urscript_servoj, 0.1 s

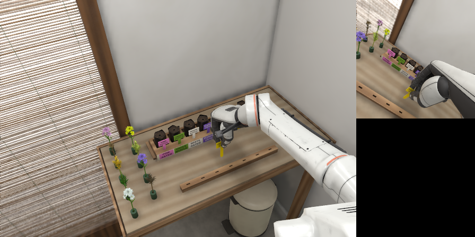R joints 0 -17 120 -7 46 -19, 539 34 142, 2 0 -100, 100 8 2, 0, tips 22 57 176, 34 76 178, 9 75 178, -14 58 81, -31 58 74. Torso joints 341. Base. Camera -80 356 918, 70 -19 -68, -33 -94 -8
servoj([-0.0007, -0.3011, 2.0899, -0.1234, 0.7984, -0.3375])
rq_move(255)
set_thumb([0.022, 0.057, 0.176])
set_index([0.034, 0.076, 0.178])
set_middle([0.009, 0.075, 0.178])
set_ring([-0.014, 0.058, 0.081])
set_little([-0.031, 0.058, 0.074])
set_torso([0.341])
set_base([0.000, 0.000, 0.0000])

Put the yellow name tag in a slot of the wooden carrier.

servoj([0.0911, -0.1911, 1.9920, -0.0254, 0.7800, -0.4831])
set_thumb([0.022, 0.068, 0.172])
set_index([0.032, 0.071, 0.176])
set_middle([0.009, 0.070, 0.175])
set_ring([-0.015, 0.059, 0.080])
set_little([-0.030, 0.059, 0.073])
